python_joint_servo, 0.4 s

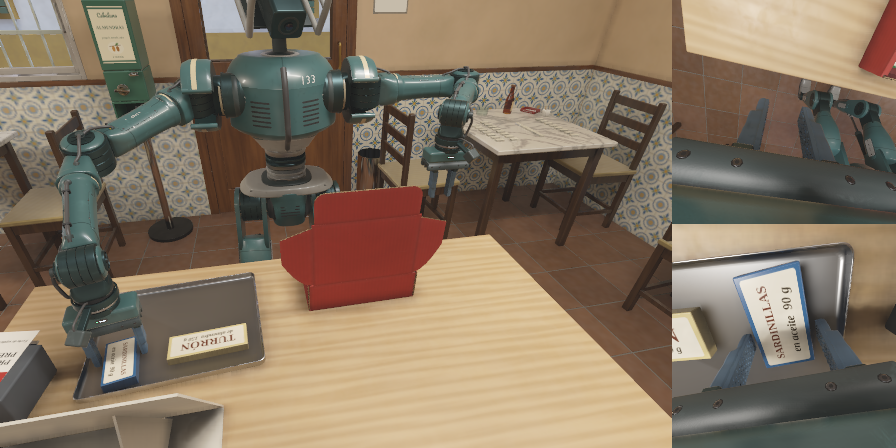R joints 77 43 -93 58 88 -74 4, 569 -371 884, 1 0 -100, 20 -98 0, 68. L joints 86 96 -87 131 90 -89 35, 295 383 1018, 0 -1 -100, 0 -100 1, 34. Torso joints 455. Base. Camera 1106 -66 1474, -83 17 -54, 20 98 1
right.servo_j([1.340, 0.756, -1.631, 1.011, 1.538, -1.286, 0.066])
right.gripper.move(0.068)
left.servo_j([1.499, 1.681, -1.517, 2.288, 1.569, -1.545, 0.610])
left.gripper.move(0.034)
torso.move(0.455)
base.move(0.000, 0.000, 0.000)

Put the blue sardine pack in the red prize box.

right.servo_j([1.342, 0.757, -1.630, 1.013, 1.538, -1.288, 0.067])
right.gripper.move(0.044)
